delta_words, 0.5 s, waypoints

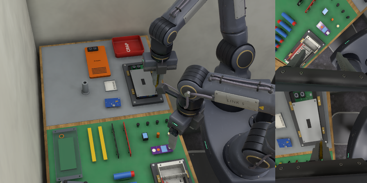R 111 979 932, 0 100 0, 99 0 14, 7. L 170 913 656, 0 100 0, 65 0 76, 88. Base. Camera 1069, 3 74 67, 100 -4 0

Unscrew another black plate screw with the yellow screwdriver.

R left 1 down 3 ccw 71 close 3 L right 0
